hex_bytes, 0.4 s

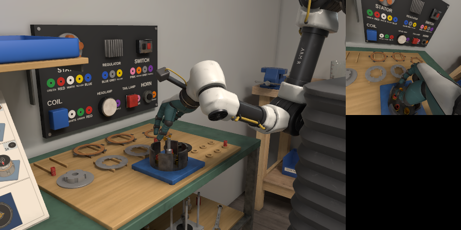R -32 285 814, -37 93 -1, -27 -10 96, 55, tips 20 31 124, 21 64 125, 4 139 114, -16 134 108, -35 118 91. Base. Camera 405, 0 27 96, 100 -1 0

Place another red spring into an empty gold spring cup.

8118057C68008008006D58008008008008008008008008008008008008008008008058037FC
